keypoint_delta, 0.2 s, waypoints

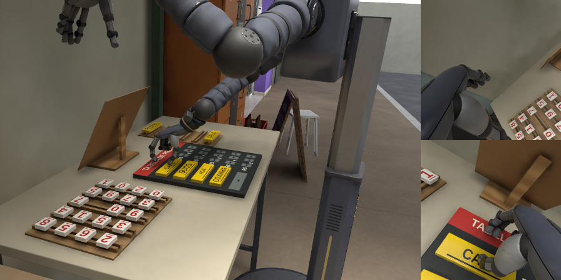R -136 448 1099, -14 97 -19, -96 -8 28, 39, tips 16 21 124, 24 75 126, 7 75 125, -10 40 66, -22 39 59. L -261 51 817, 0 100 0, 90 0 -44, 96, tips 15 12 123, 21 -106 124, 4 -106 125, -13 -107 122, -28 -104 102. Base. Camera 1344, 2 32 95, 100 -6 0

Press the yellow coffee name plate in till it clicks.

R503483508503502499490499504t500493501m500499500r500500500l500500500 L496502499500500500500500500 B500500500
